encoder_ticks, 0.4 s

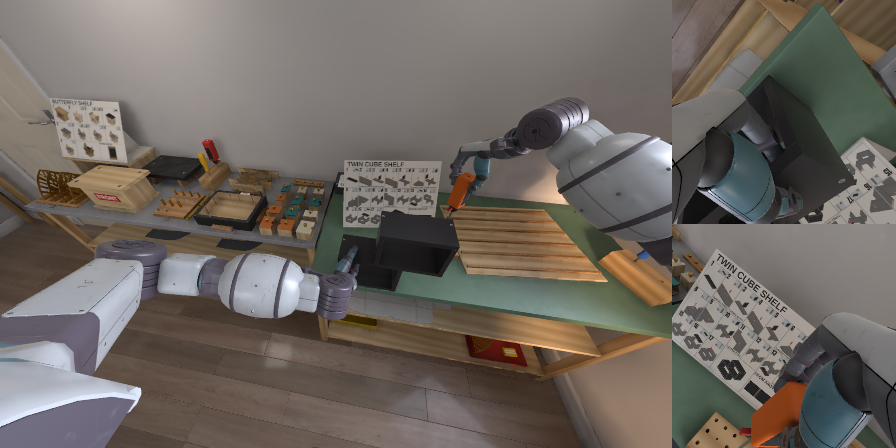R joints 70 51 -48 99 63 -73 18, 756 -268 359, -1 3 -100, 94 34 0, 34, tips 5 29 151, 30 79 154, 7 88 155. L joints 63 40 -95 121 -4 -70 -93, 601 32 136, 97 -24 -1, 1 0 100, 10, tips 22 -37 155, 29 -67 154, 6 -67 153. Torso joints 554. Base. Camera 129 14 757, 70 12 -71, 17 -99 0
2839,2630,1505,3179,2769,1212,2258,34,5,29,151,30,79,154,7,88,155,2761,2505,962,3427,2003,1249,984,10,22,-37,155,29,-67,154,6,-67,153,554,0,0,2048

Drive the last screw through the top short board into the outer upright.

2787,2644,1510,3091,2780,1299,2158,18,15,68,138,29,56,145,6,72,149,2760,2505,961,3427,2000,1249,985,0,24,-55,150,29,-55,150,7,-62,150,554,0,0,2048
